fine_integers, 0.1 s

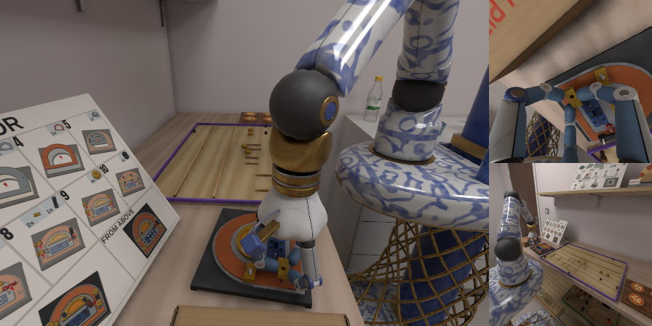R 402 385 37, -1 0 -100, 43 -90 0, 20, tips 0 -18 132, 17 9 132, -15 8 132. Base. Camera 451 669 348, 5 -90 -42, -100 -6 1
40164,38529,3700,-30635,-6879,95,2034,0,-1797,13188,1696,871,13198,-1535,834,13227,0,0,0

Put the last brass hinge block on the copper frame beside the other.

40174,38526,3485,-30636,-6887,99,531,0,-1616,13098,1122,567,12829,-1245,951,13078,-2,6,-1
